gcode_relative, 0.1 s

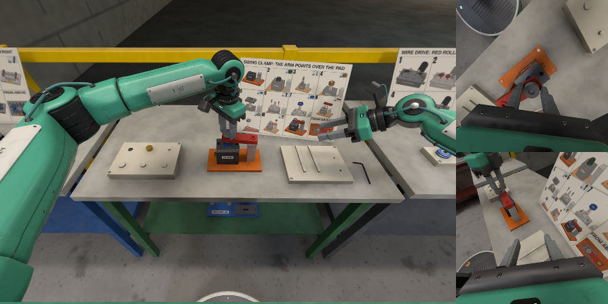R 605 -305 981, 34 74 -58, 91 -42 0, 52. L 621 -1 964, 1 -1 -100, 77 64 0, 38. Base. Head 0 46. Camera 136 -2 1373, 69 0 -72, 0 -100 0

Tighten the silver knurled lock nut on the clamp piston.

T2 G91 G1 X0.3 Y0.0 Z0.1 A0.4 B-0.2 C11.1 S37.7
